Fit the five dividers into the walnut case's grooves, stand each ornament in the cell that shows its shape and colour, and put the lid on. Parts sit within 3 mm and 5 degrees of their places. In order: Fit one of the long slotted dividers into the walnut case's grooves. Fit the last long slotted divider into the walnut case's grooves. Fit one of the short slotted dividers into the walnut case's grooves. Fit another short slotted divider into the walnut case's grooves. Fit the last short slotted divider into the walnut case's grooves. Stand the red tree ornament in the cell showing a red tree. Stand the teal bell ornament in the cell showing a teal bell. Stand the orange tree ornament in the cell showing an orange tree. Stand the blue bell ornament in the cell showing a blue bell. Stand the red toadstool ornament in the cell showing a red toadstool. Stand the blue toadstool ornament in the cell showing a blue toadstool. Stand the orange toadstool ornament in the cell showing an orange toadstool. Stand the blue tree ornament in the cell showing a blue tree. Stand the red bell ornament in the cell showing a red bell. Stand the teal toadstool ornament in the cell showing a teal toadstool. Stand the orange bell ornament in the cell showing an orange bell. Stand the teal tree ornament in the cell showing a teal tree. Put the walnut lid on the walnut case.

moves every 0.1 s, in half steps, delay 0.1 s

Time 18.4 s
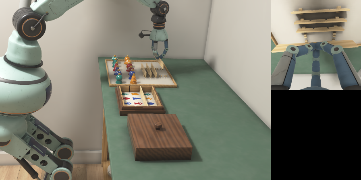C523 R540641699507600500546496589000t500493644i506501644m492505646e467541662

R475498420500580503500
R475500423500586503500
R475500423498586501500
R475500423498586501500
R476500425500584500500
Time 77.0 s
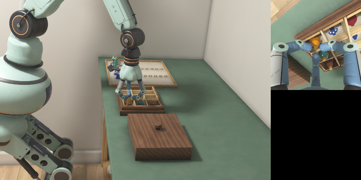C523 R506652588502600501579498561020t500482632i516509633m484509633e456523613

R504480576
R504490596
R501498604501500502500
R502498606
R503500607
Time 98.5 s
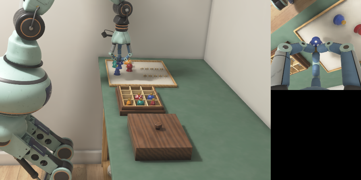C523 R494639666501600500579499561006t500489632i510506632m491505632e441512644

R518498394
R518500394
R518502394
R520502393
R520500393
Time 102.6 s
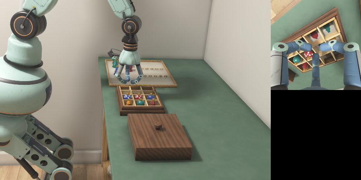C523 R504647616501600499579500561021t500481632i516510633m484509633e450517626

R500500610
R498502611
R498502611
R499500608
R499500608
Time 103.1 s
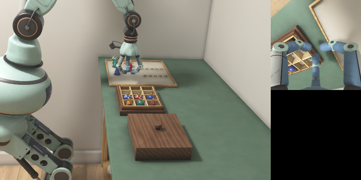C523 R504647649501600499579500561021t500481632i516510633m484509633e450517638

R500500610
R500500612
R498502611
R500500610
R498500611
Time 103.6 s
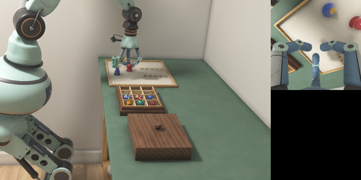C523 R504647679500600499580500561021t500481632i516510633m484509633e451520650

R498500611
R498500611
R500502610
R500504607
R500508594
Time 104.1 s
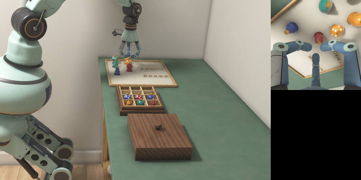C523 R503647709500600499580500561021t500481632i516510633m484509633e453527664

R499514570
R499512544
R501506517
hold
hold
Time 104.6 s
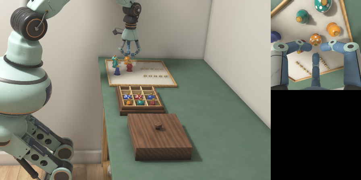C523 R503650722500600500579500561021t500481632i516510633m484509633e455534673

hold
R500516500
R500532500
R500536500
R500526500
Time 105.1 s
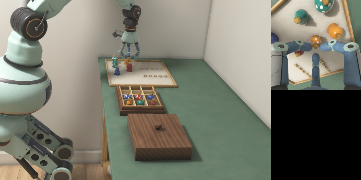C523 R503654722500600500579500561021t500482632i516510633m484509633e456536674

R499512498
hold
R500500500
hold
Rt500505500i496497500m504498500
hold
Ri496497500m505497500
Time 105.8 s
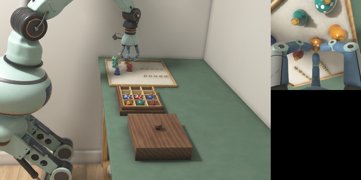C523 R503656722500600500579500561019t500483632i515509633m484509633e457537675

Rt500504501i495497500m505497500
Ri495498500m505497500
Rt500504500i495498500m505497500
Rt500501498i497499497m503498497
Rt500504496i494497494m506497494
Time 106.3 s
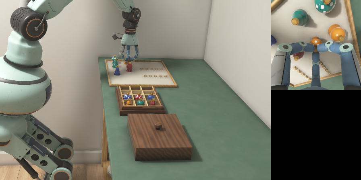C523 R503656722501600500579500561008t500488634i511506634m490506634e457537674

Rt500506495i491495492m509495492
hold
R500498500
R500482500
R500460500
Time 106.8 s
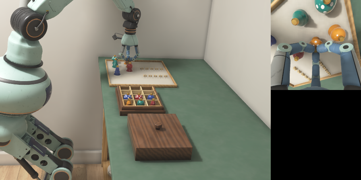C523 R503656722500600500579500561006t500489632i510505632m491505632e457537675

R501436492
R505426478
R512438450
R519462424
R522480406
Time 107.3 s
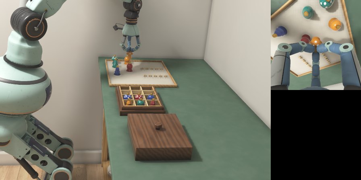C523 R504641717501600500579499561006t500489632i510505632m491505632e452529668

R525494399
R523500400
R523500400
R525500399
R525500399
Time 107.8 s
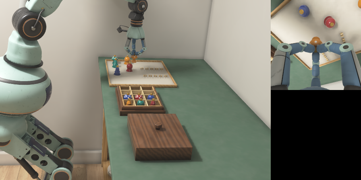C523 R511639690500600501579499561006t500489632i510505632m491505632e452522654

R522500399
R525500399
R525500399
R525500399
R523500400i493495495m508495495
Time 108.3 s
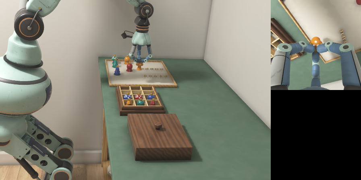C523 R517639662500600501579499561006t500489632i510505632m491505632e453520643

R523500397
R523500400
R523500400
R523502403
R522504406
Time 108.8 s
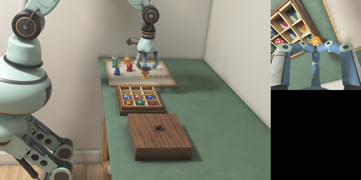C523 R524639635500600500579499561006t500488632i510505632m491505632e456521633

R517512428
R512516450
R506512475
hold
hold
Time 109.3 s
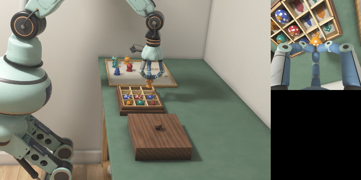C523 R528642618500600500579500561006t500488632i510505632m491505632e460525626

R500500503
hold
hold
R500520500
R501542502499498498500
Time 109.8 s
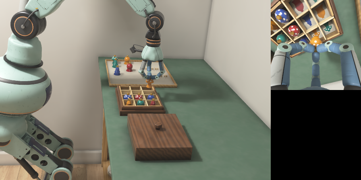C523 R528642618500600500579500561006t500488632i510505632m491505632e460525626

R501556502
R501554502
R500542500
R500528500
R499514498
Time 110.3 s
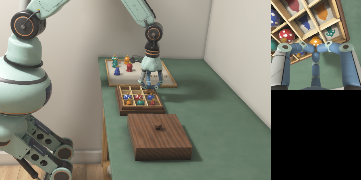C523 R528653618501600499579500561006t500488632i510505632m491505632e466530626

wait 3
Rt500503498i496498497m504497497
Rt500500499i499500500m501500500
Rt500498500i502501500m498501500
Rt500496500i504502500m496502500
R500502500t500494500i505503500m494504500
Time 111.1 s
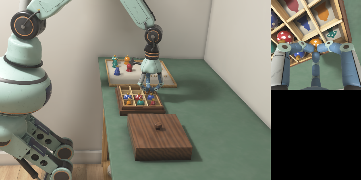C523 R528656618501600499579500561008t500487632i511506632m490506633e466531626

Ri505503500m494503500
Ri503502500m496502500
Ri501501500m499501500
R500488500
R500466500
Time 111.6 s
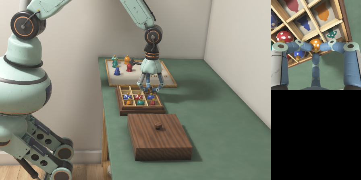C523 R528656618501600499579500561021t500481632i516509632m484509632e467531626

R494458512
R482464535
R469478560
R459488581
R451496592
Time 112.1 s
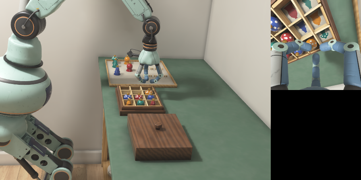C523 R525648623501600499579499561021t500481632i516509632m484510632e460525630

R450498595501500502500
R449500597
R449500597
R449500597
R450500595
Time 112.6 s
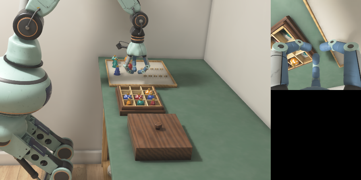C523 R511647651501600499579500561021t500481632i516509632m484510632e453520640

R450500598
R450500595
R450502595504500502500
R450502595
R458508582
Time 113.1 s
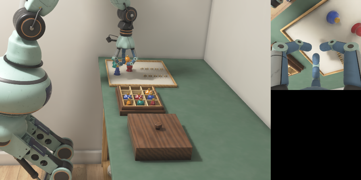C523 R498647674501600499579500561021t500481632i516509632m484510632e448518650

R467514559
R482514535
R494508515
R500502503
hold
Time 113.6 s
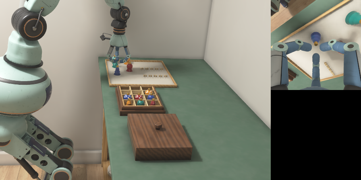C523 R490650691501600500579499561021t500481632i516509632m484510632e447519656

hold
R500518500
R500534500
R500534500
R500524500
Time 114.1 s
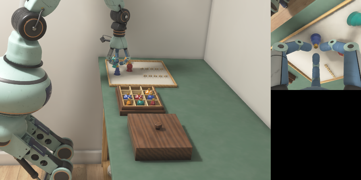C523 R490653691500600501579499561021t500481632i516509632m484510632e449521658

R500512500500502500500
hold
hold
hold
Rt500505500i496498500m504497500
hold
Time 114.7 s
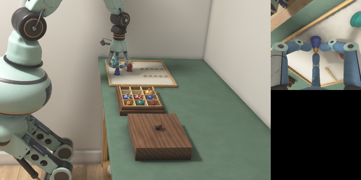C523 R490657691500600501579499561021t500481632i516509632m484510632e451523659

Ri496498500m504497500
Rt500504500i496498500m504498500
Ri496498500m504498500
Rt500504500i496498500m504498500
Rt500500499i499499499m502499499
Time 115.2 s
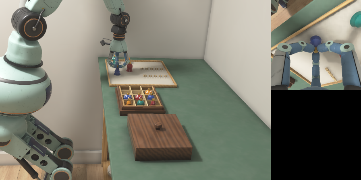C523 R490657691500600501579499561008t500488632i511506633m490506633e451523659

Rt500502498i496498496m505497496
Rt500505496i492496494m508495493
Rt500506496i492496494m508495493
R500490500
R500468500
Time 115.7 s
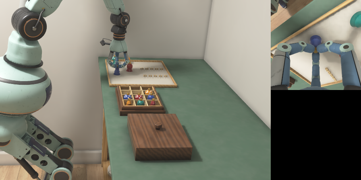C523 R490657691500600501579500561006t500488631i510505632m490505632e451523659

R502444493
R506424482
R513428459
R524452430
R532476408
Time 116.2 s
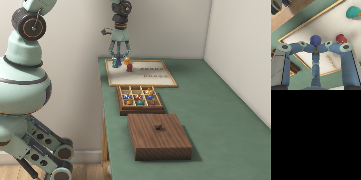C523 R492641685500600501579499561006t500488631i510505632m490505632e443515652

R535492399
R535498396
R535500396
R535502396
R535502396
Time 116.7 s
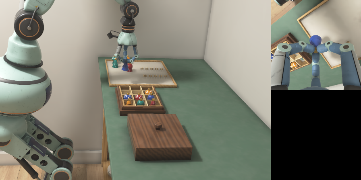C523 R501639657500600501579499561006t500488631i510505632m490505632e443513641

R535500396
R537500395
R536502397
R535504399
R527510412
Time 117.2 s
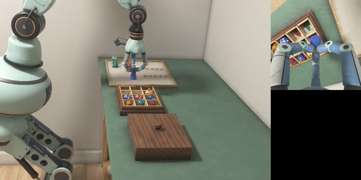C523 R511639629500600501579499561006t500488631i510505632m490505632e448515632

R522518434
R513518462
R506510485
hold
hold
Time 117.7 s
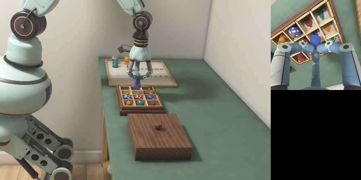C523 R515642616500600501579500561006t500488631i510505632m490505632e453519626

R500500500
R500512500499500498500
R500532500499500496500
R500548500499500496500
R500554500
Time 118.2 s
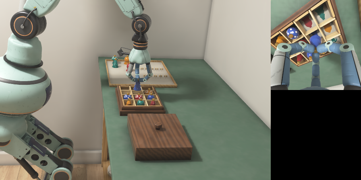C523 R515647616502600500579498561006t500488631i510505632m490505632e454520626

R500548500
R500536500
R499522498
hold
R500502500
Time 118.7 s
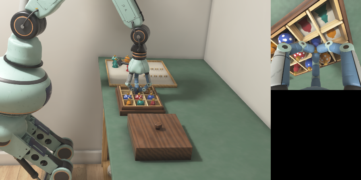C523 R515656616502600500579498561006t500488631i510505632m490505632e460525625

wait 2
Rt500503499i496498498m504497498
Rt500501500i499500500m501500500
Rt500498500i502501500m498501500
Rt500496500i504502500m496502500
Rt500495500i504502500
Rm496502500
Ri502502500m497502500
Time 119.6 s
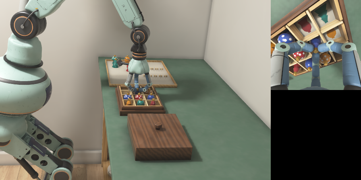C523 R515657616502600500579498561012t500485632i512507632m488507632e460525625

Rt500499500i502501500
R500488500
R500468500
R498458514
R496462537i500501500
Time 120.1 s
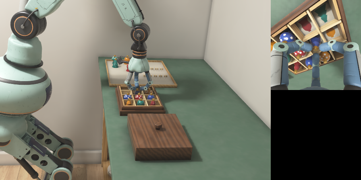C523 R515653616503600500579498561019t500482632i516509632m484509632e459523626

R494474563
R491486589
R489494603
R489498606
R489500606501498502500
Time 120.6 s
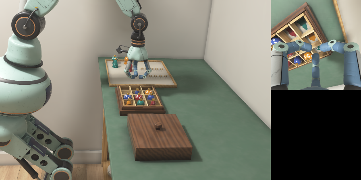C523 R513647635503600499579498561020t500482632i516509632m484509632e454519633

R488500604
R489500606501500502500
R489500606
R489502606
R489500606
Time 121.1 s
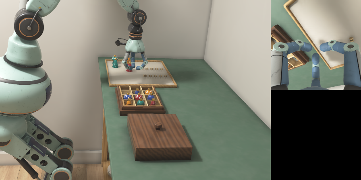C523 R510647664502600499579499561020t500482632i516509632m484509632e453520645

R489500606501500502500
R489500606
R491502604
R489504603
R491508589503500500500
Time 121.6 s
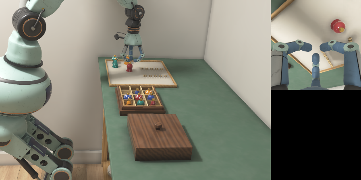C523 R507647692501600499579500561020t500482632i516509632m484509632e454525658

R492512567
R495514539
R498508517
hold
hold
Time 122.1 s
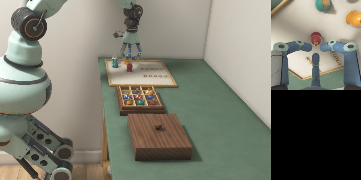C523 R505650708501600500579500561020t500482632i516509632m484509632e455530666

hold
hold
R500516500
R500532500
R502534499
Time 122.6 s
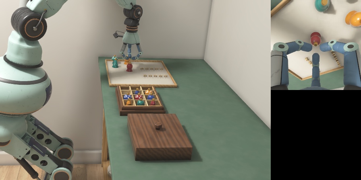C523 R505651708501600500579499561020t500482632i516509632m484509632e455530666

R499526498
R500514500
hold
R500500500
hold
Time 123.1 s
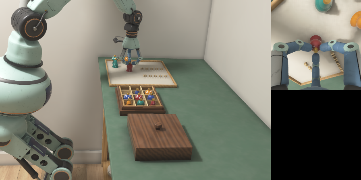C523 R505657708501600500579499561020t500482632i516509632m484509632e458533667

Rt500504500i496498500m504498500
hold
Rt500504500i496497500m504498500
Rt500504501i496497500m504498500
Ri496497500m504498500
Rt500504500i496498500m504497500
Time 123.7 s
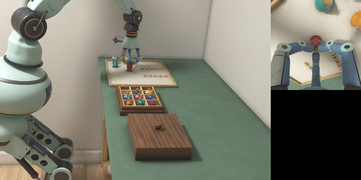C523 R505657708501600500579499561009t500487633i511506633m489507633e457533667

Rt500501499i498499498m502498498
Rt500503497i495497495m506497495
Rt500505495i492495493m509495492
hold
R500496500m508495494
R500482500m507496495
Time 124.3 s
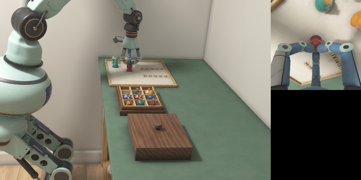C523 R505657708501600500579499561006t500488632i510505632m491506632e457533667

R499462498
R499438493
R499426480
R500438452
R499458424
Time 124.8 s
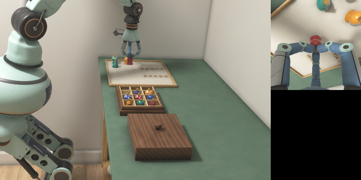C523 R505645706501600500579499561006t500488631i510505632m491506632e453526663

R498478407
R497492400
R498500397498500501500
R497500400
R498500397
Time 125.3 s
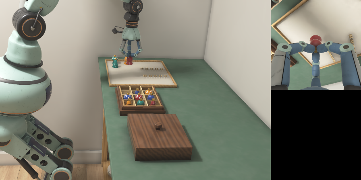C523 R505639682501600501579499561006t500488631i510505632m491506632e448518650

R499500399
R496500398
R497500400
R498500397
R498500397
